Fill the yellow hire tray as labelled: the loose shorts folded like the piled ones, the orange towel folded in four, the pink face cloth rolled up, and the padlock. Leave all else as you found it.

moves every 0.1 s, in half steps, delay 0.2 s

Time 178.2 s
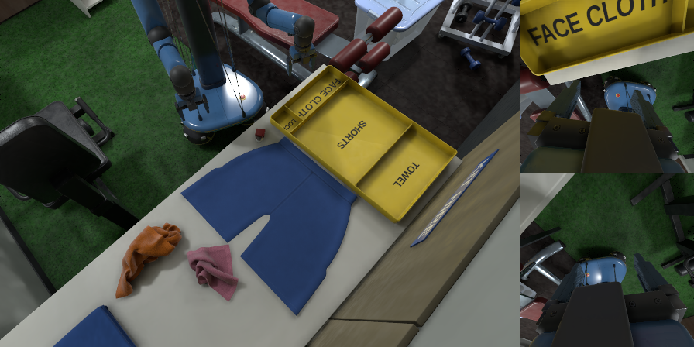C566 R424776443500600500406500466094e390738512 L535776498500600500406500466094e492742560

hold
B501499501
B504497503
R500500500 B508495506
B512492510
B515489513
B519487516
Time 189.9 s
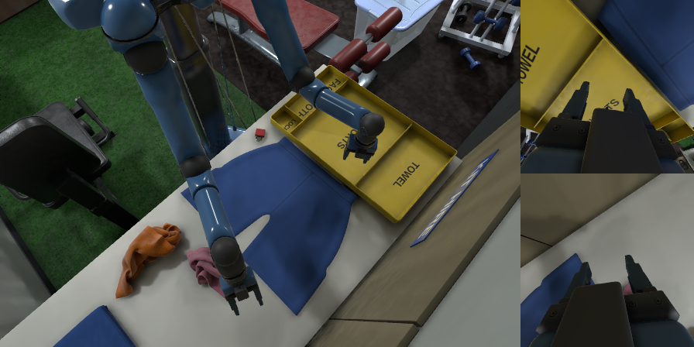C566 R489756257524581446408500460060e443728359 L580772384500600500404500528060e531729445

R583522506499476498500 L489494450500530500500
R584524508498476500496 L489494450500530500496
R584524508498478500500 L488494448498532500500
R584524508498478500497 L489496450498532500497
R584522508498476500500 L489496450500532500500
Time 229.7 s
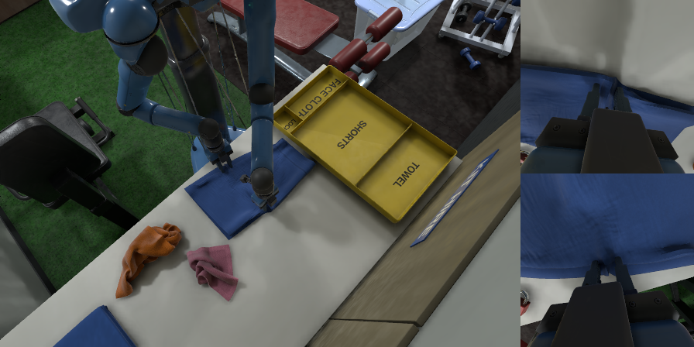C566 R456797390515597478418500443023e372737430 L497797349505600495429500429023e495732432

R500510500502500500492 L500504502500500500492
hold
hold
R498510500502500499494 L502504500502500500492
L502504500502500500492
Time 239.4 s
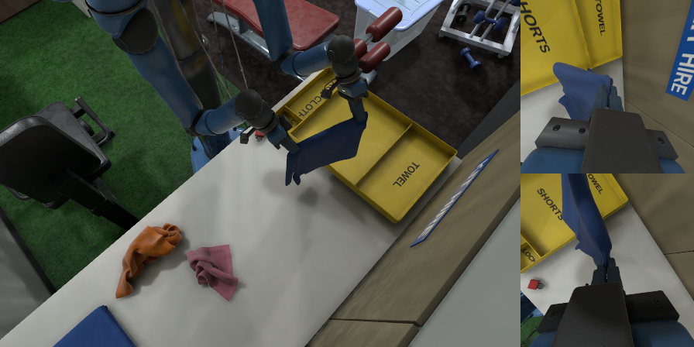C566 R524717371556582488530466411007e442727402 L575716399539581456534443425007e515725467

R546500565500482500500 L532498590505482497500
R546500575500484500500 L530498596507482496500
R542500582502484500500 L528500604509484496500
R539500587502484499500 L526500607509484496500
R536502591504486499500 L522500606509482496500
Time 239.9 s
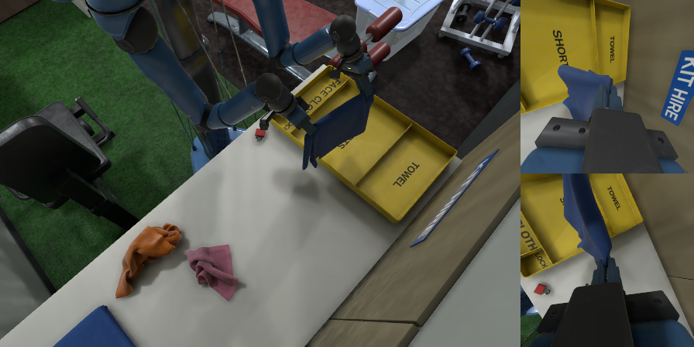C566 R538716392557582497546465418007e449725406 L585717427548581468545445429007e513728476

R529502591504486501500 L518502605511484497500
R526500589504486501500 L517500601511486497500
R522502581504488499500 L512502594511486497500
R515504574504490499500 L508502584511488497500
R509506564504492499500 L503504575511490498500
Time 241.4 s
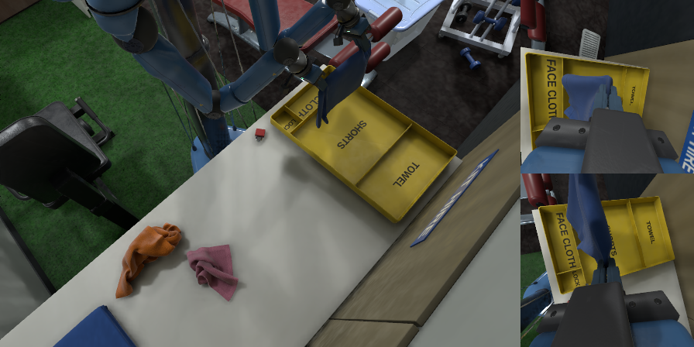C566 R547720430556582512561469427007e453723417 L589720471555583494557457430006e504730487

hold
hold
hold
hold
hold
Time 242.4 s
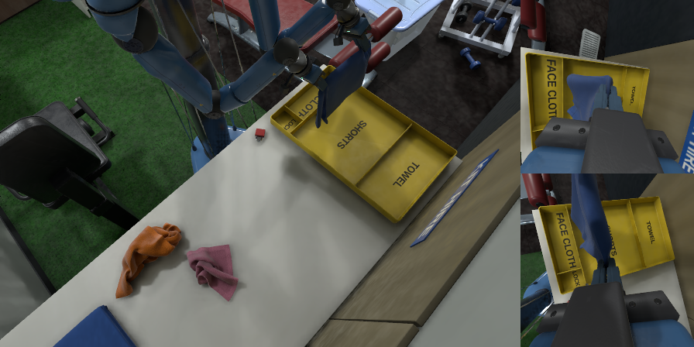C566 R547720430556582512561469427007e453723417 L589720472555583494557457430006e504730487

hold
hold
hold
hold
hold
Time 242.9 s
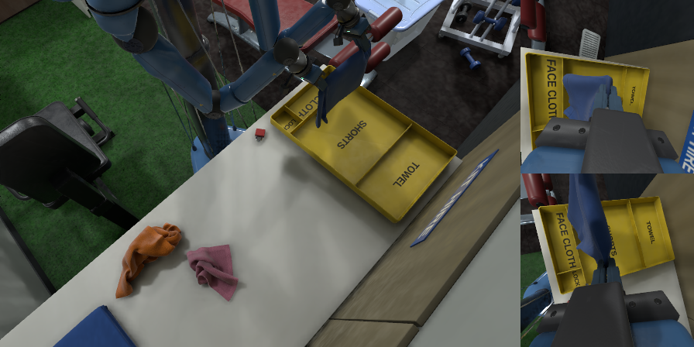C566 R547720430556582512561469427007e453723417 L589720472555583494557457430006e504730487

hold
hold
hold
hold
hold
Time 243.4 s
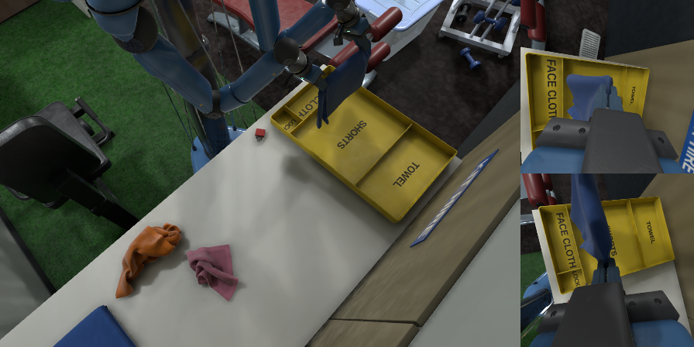C566 R547720430556582512561469427007e453723417 L589720471555583494557457430006e504730487

hold
hold
hold
L500500500
R496510499e496512499 L500510500e502510499
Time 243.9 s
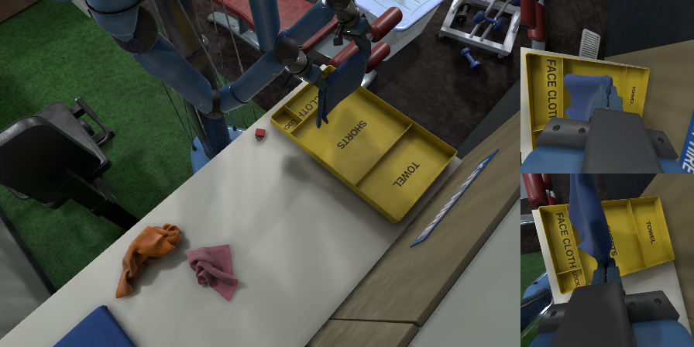C566 R547720430556582512561469427007e453723417 L589720472555583494557457430006e504730487

R496526499e496530499 L500526500e502528499
R498542500e496542499 L500540500e502540499
R499546498e496544499 L502544500e500542500
R499542498e496542499 L502540500e502542499
R499530498e500536498 L500528500e507534498
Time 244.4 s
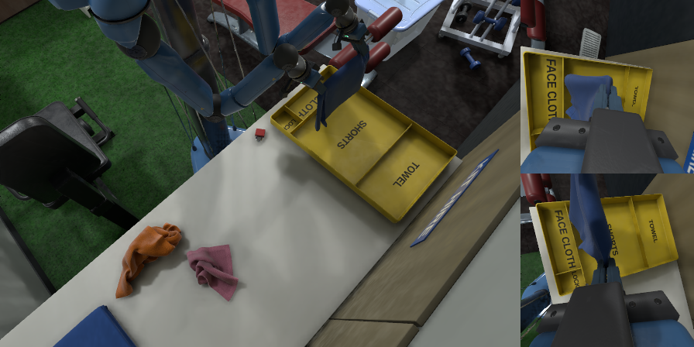C566 R547729430556582512561469427007e453731417 L589729472555584494558457430006e504738487

L499512498
R496502499
L500498500
hold
hold
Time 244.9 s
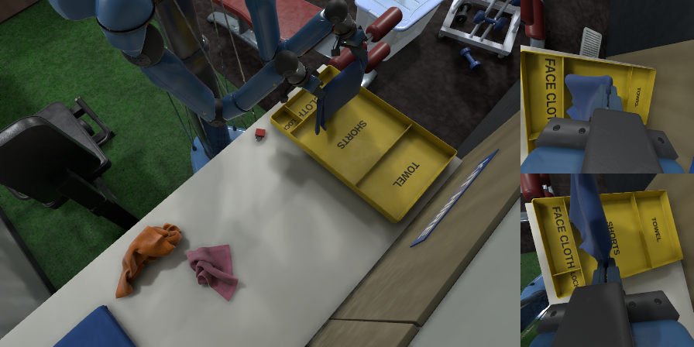C566 R547732430556582512561469427007e454735417 L589732472555583494557457430006e504742487

hold
hold
hold
hold
hold
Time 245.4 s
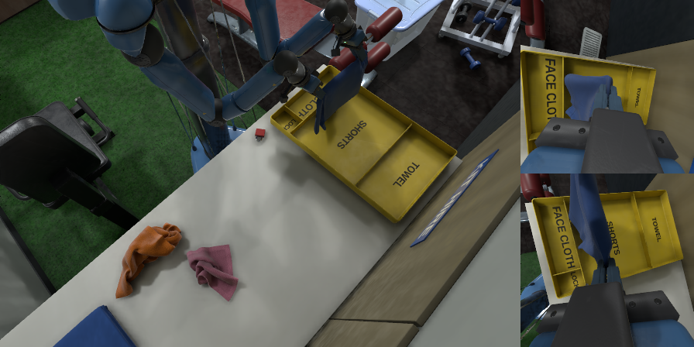C566 R547732430556582512561469427007e453735417 L589732472555583494557457430006e504742487

hold
hold
hold
hold
hold
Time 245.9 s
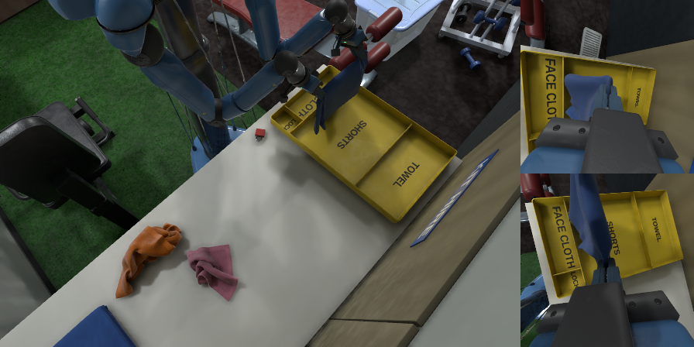C566 R547732430556582512561469427007e453735417 L589732472555583494557457430006e504742487

hold
hold
R496510501 L498508501500498500500
R495520503 L497518503501498502500
R495526503 L497524503501500502500
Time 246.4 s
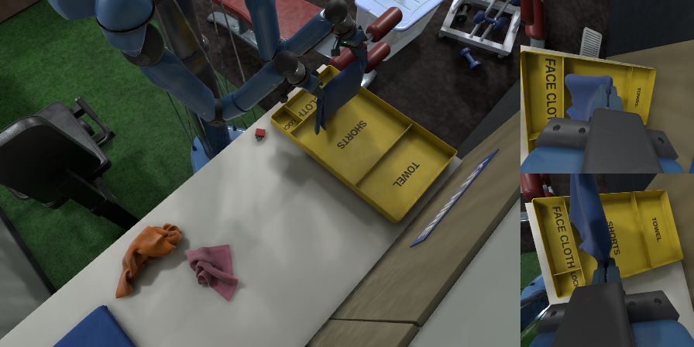C566 R547733431556582512561469427007e453736417 L588733472554584494558457431006e503742487

R498526501 L500524502500500502500
R501528496 L503526497499500504500
R506530491502500500500 L508528494501500504500
R512530486 L515530487501500504500
R517530479 L521530482501500506500
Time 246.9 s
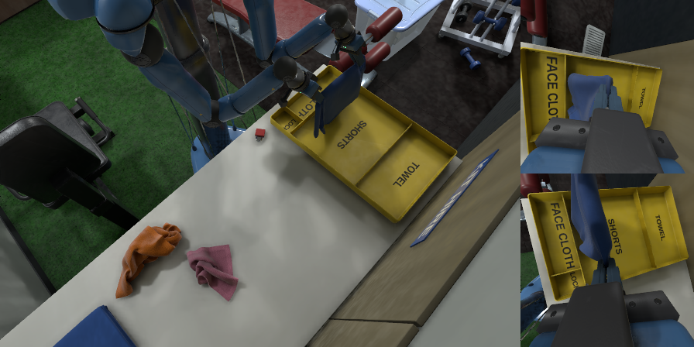C566 R548741430556582513561470427007e449737416 L589741471551586494559460430006e500742488

R523532475502500500500 L526528477501500506500
R527532472 L527530474501500506500
R530532470501500502500 L530532470501500506500
R530532470501500502500 L532532471501500506500
R530532470 L529532472501500506500
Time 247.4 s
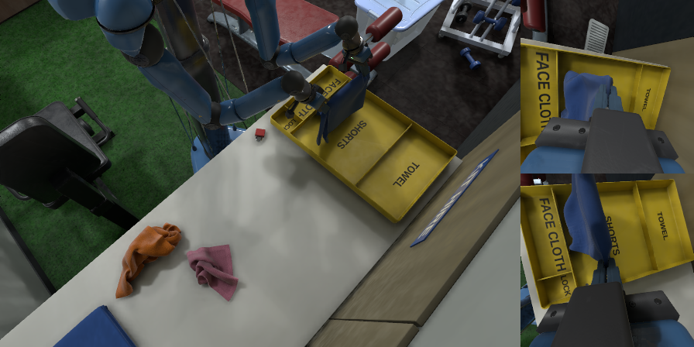C566 R556750423555582514562471427007e451736414 L597750464545589494562464430006e506742486

R528532470502500500500 L527532474501500506500
R525534471 L529532474499500506500
R527536472 L527532474499500506500
R530536470 L529534472501500506500
R528538470 L530536470502500509500
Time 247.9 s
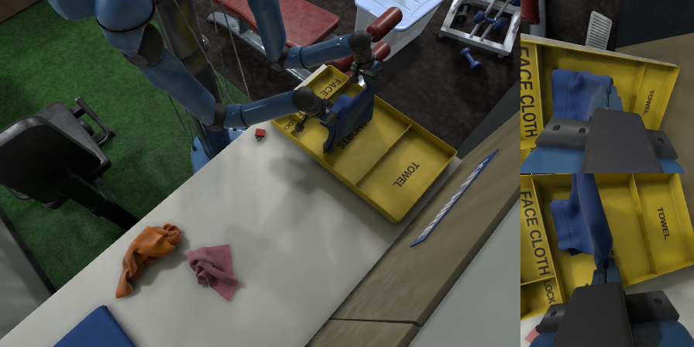C566 R563758416554582515562472427007e455735411 L604758457540591494564467430006e513740483

R530538468501500502500 L532536471500500508500
R530538468 L532536471501500506500
R530536470 L529536472501500506500
R527536472 L529536472501500506500
R525534471 L527532474501500506500
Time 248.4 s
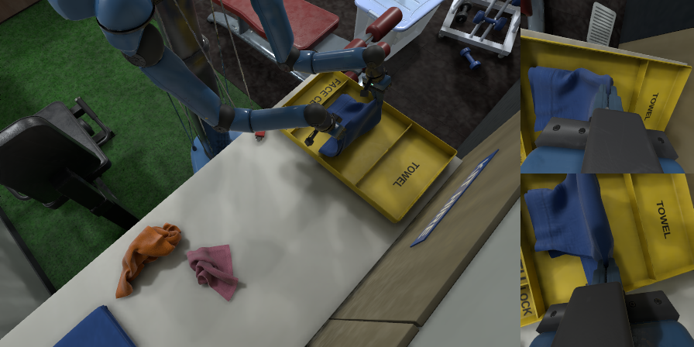C566 R571769408553583516563474427007e461732408 L613769449533594495566473430006e522738479

R525532473 L525530475501500504500
R525530475 L525528475501500504500
R522530477 L522528477501498504500
R520528476 L522526478501498504500
R520526478 L521526480501500504500
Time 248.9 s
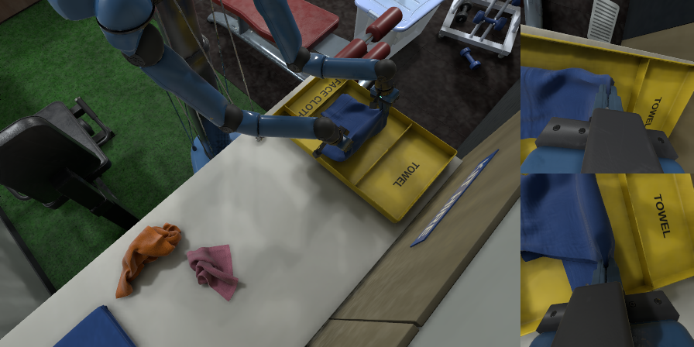C566 R579778400553583516563474427007e468727405 L620778441527596496568478430006e531734474

R519524480502500499500 L519524480501500504500
R519522480 L519524480501500502500
R517522479 L519522482501500502500
R517522481 L519522482501500502500
R516522483 L518520484501500502500
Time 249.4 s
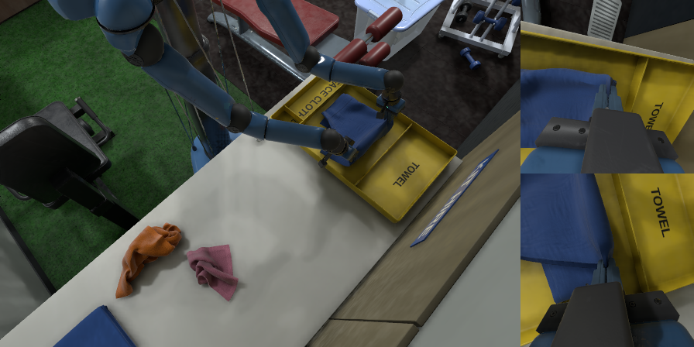C566 R584785395554582517563474426007e475721401 L625785436524597497568481430006e538729470

R514518485500500498500 L516518485501500502500
R507510489 L508510492
hold
hold
hold
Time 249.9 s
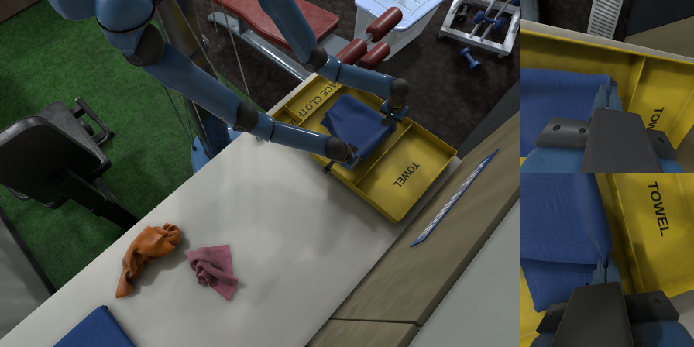C566 R587789392555582517562474426007e481717399 L629789433522597498569483429006e543726467

hold
hold
R507502496498500500500 L509502496
R514504491497500497500 L514504491
R514504491495502495500 L514504491
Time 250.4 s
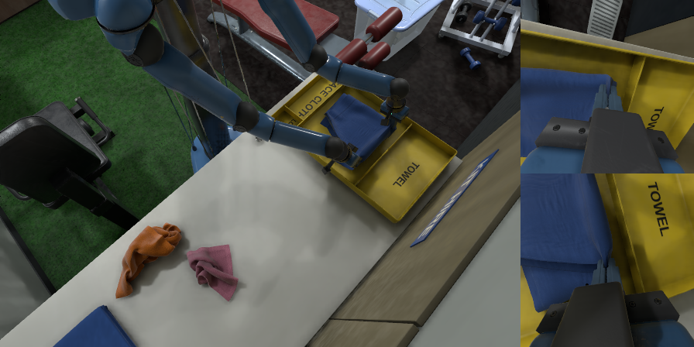C566 R588789391555582517562473426007e481716399 L629789433522597498569483429006e543725467

R510504492495502495503 L512504493500500500504
R508500494 L510500494
R506496493497500497513 L505498495500500500514
R503496495497502497500 L503498495
R503498497497502495520 L503496495500500500512
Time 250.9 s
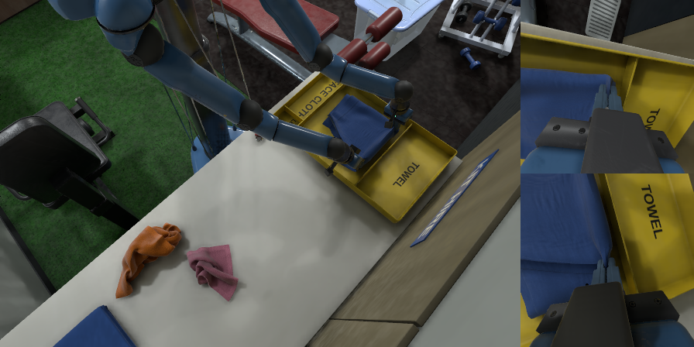C566 R591789389558580513560468427017e484713398 L632789431522598498569483429020e547722465

R502498499497500495500 L503496497
R502496499497500497500 L502496499
R500490498 L500490498499500498500
R499484498 L500484498495500495500
R497474497 L499474498495500495500
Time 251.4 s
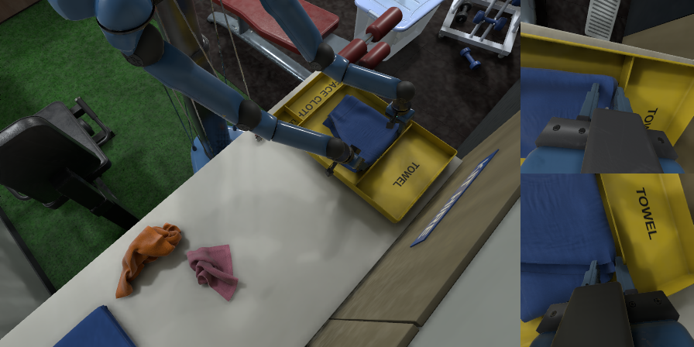C566 R591788389561579510559464427031e482715399 L633788430523597497569482429030e548722465

R495466495500500500503 L500464498495500495503
R493458494 L499458498495500497500
R493452494500500500504 L500452498495500497505
R494446492 L500446498495502495500
R494446492 L499446498497502495500
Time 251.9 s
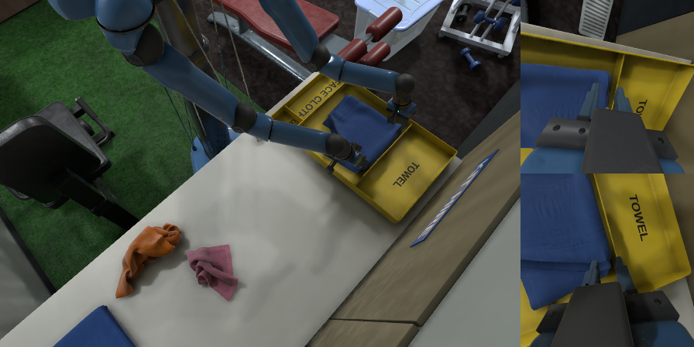C566 R590777387561579510559464427035e478719399 L633777429528596492567475430034e544724467

R495466497 L499466498499500498500
hold
hold
R502500499
hold
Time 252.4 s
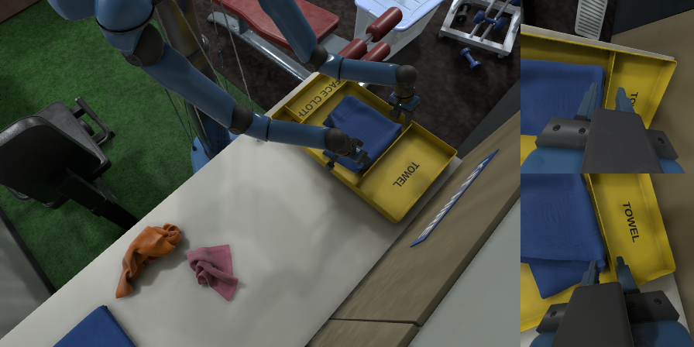C566 R589771386561579510559465427035e476721399 L633771429529595491567473430035e544725467

hold
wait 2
R471494475501508504500
R440490449500514508503
R426490439502516511500
R426488441501516513500
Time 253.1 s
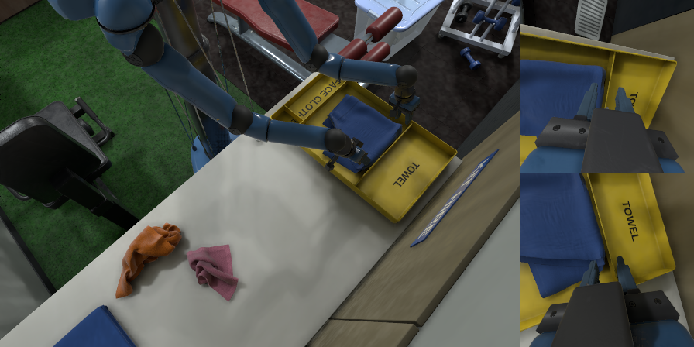C566 R583770381559581507556466424035e472724398 L633771429529595491567473430035e544725467

R425488443501516513500
R423490442501516513500
R423490442501516513500
R423490442501516513500
R419492441501516513500
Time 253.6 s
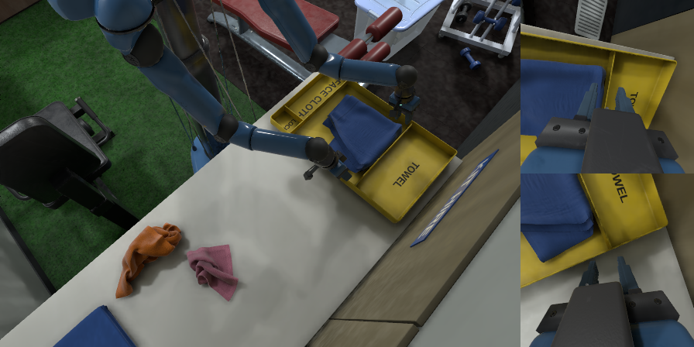C566 R563767365550587500547473416038e461730395 L633771429529595491567473430035e544725467

R419494441501516513500
R419494443501516513500
R419494443499516512503
R417494443499516512500
R417496445501514513500
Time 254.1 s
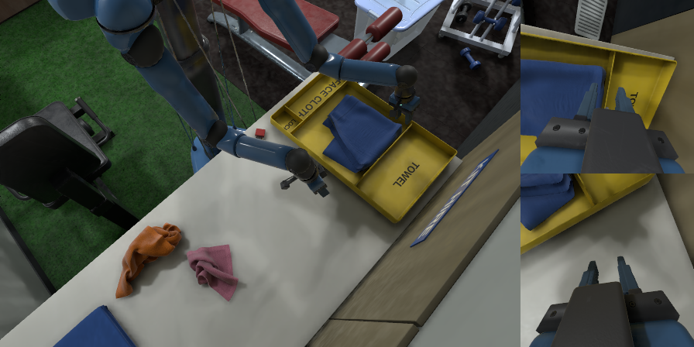C566 R543765350541591495537478410038e452734392 L633771429529595491566473430035e544725467

R415498444501516513500
R415500444501516513500
R413500444500516510500
R413500444500516508500
R409500443498516508500
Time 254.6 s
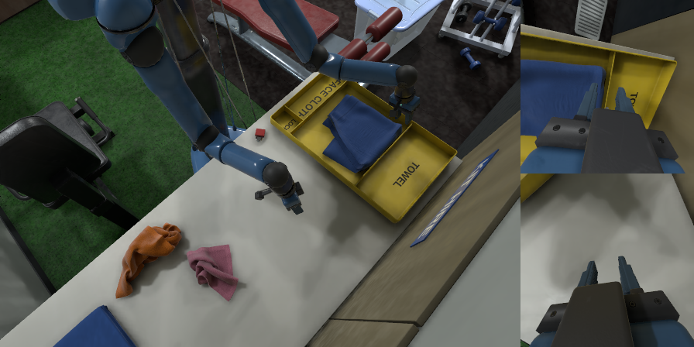C566 R519764335529595490526482405041e444736390 L633771429529595491567473430035e544725467

R405500442498516508500
R403500444498514508500
R402500445498514508503
R400500445500516510500
R398500446500516510500
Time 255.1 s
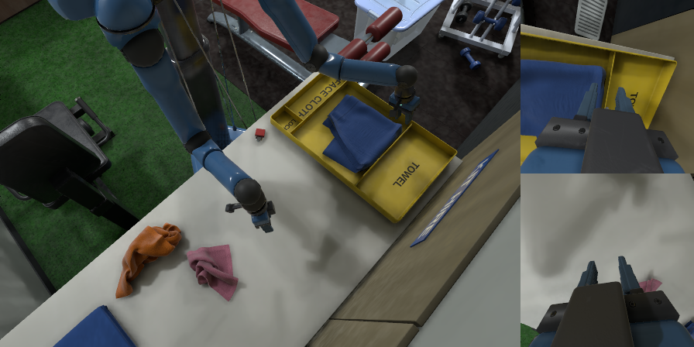C566 R491764318520597485512482402041e436737387 L633771429529595491566473430035e544725467

R400500447498516508500
R399500449498516508500
R399500451498516508500
R401500451498516508500
R402500454498516508500
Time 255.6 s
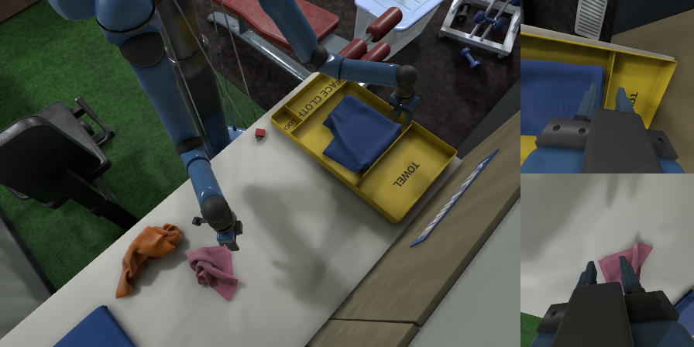C566 R463765303511598482498482402044e430737383 L633771429529595491566473430035e544725467

R404498454498516508500
R406498457500516508500
R408498461500514508500
R414500465501514504500
R415500467504514501500
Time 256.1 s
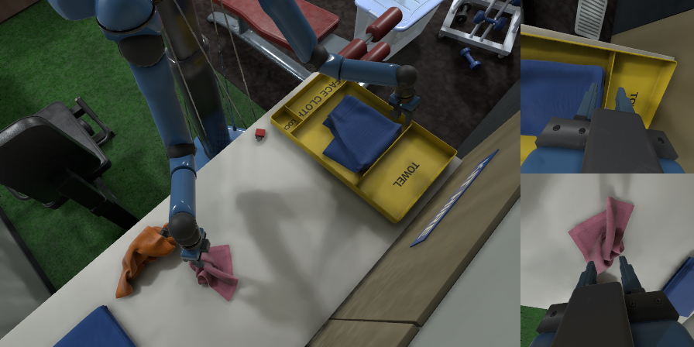C566 R437765291501598481485481403044e424735376 L633771429529595491566473430035e544725467

R417500468506512501500
R419500470506512499500
R419500470506512499500
R420500473506512499500
R422500475506512499500
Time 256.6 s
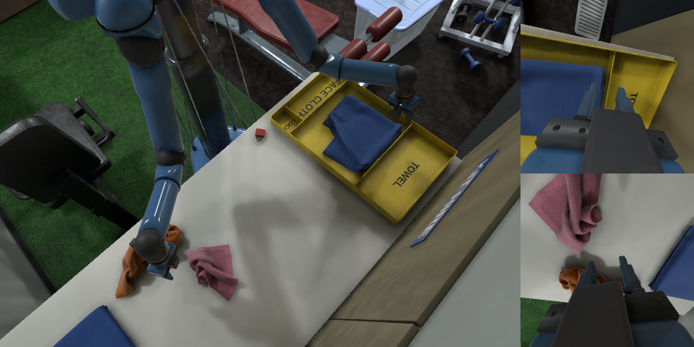C566 R416765283500599486474486404044e417730367 L633771429529595491566473430035e544725467

R422500475504514499500
R424500475504514499500
R425500478506512499500
R425500480506512499500
R425502480506512499500
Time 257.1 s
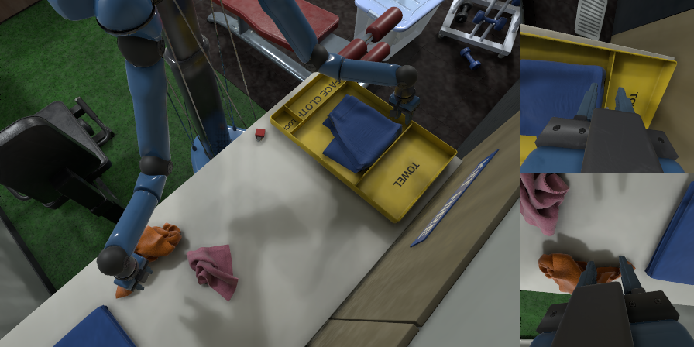C566 R395765276500600492463492408044e408722357 L633771429529595491566473430035e544725467

R426502482506512499500
R428500485506512499500
R430500485504512501500
R437500487504512501500
R461500493504508501500
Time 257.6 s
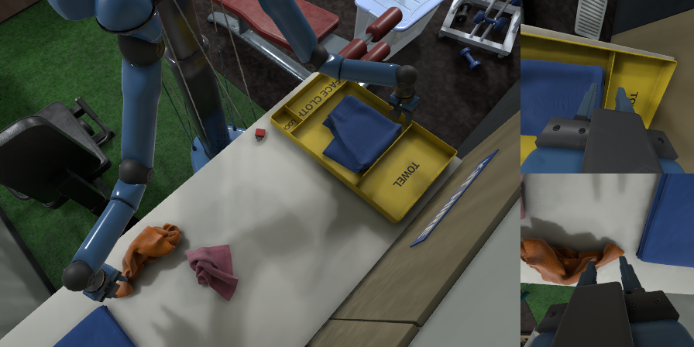C566 R372766270500600498451499413044e397711347 L633771428529595491566473430035e544725467

hold
R500498502500500500500
hold
L495500505500500500497
L461502526500500502497
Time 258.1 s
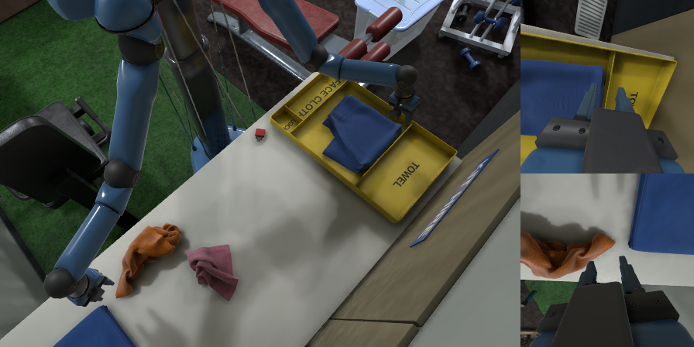C566 R367766270500600500448500414044e394707345 L633771429529595491567473430035e544725467

L426506550501500506500
L414512559502500507500
L417514556502500507500
L420516551502500507500
L425518546502500507496
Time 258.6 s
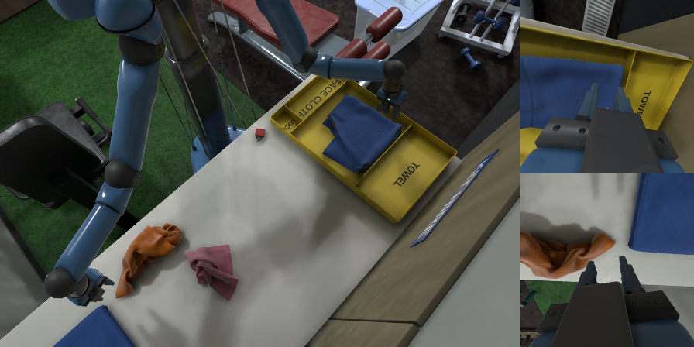C566 R367766270500600500448500414044e394707345 L618772439526596491567475430032e529735475

L430520541502500509500
L434520535504500509500
R500500500 L439520531504500507500
L444520526502500507497
L452522521502500507500
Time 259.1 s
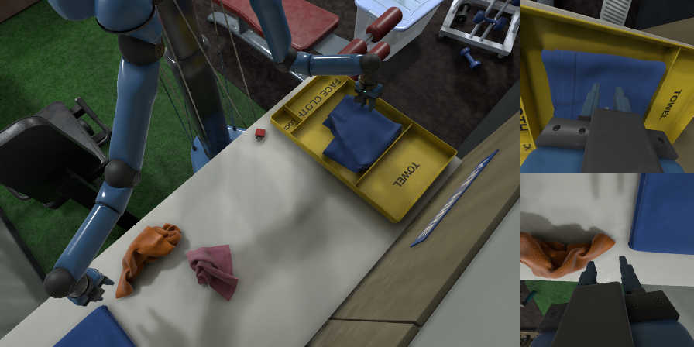C566 R367766270500600500448500414044e394707345 L599778450519598494569482430028e514740482

L457524514502500507500
L463528510
L468532507
L468536505
L470538503
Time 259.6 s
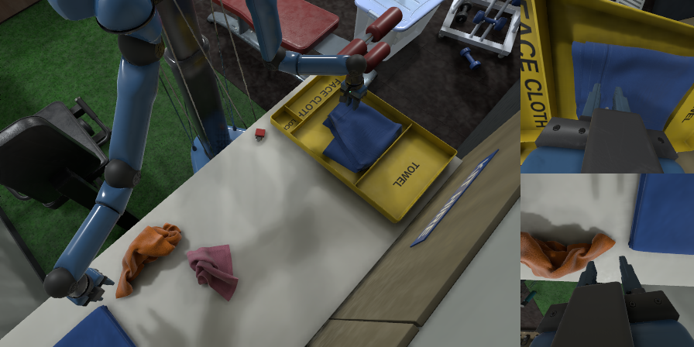C566 R367766270500600500448500414044e394707345 L586784454515599495569486429025e504742486

L474532496
L476524490
L474512481
L468506470
L460502460
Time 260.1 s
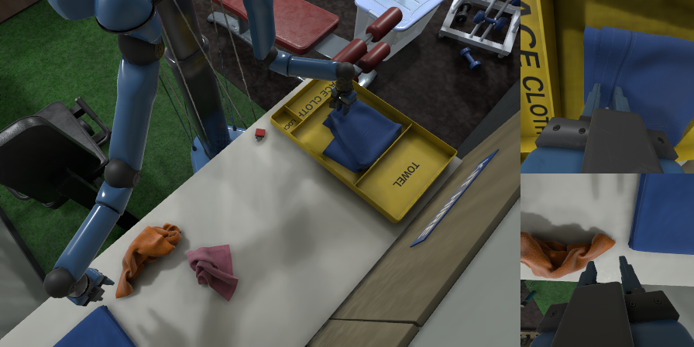C566 R367766270500600500448500414044e394707345 L579793453515599495569486429025e497742488

L454502454
L452502453
L455500456
L461500464
L470500470498500501505
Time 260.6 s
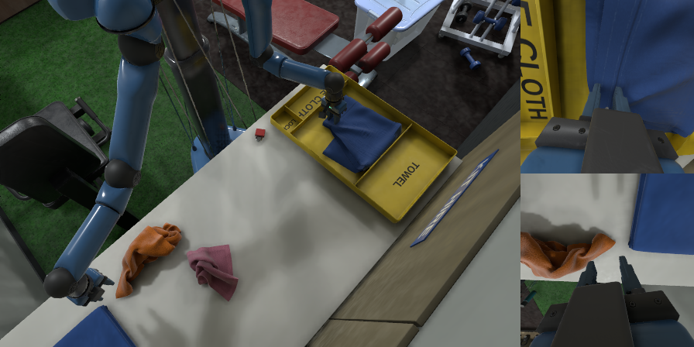C566 R367766270500600500448500414044e394707345 L567793441515599496569486429025e493742490

L479490476490500506500
L486478482483502510510
L491462486481502512500
L491450486481502512511
L493444486481502510500
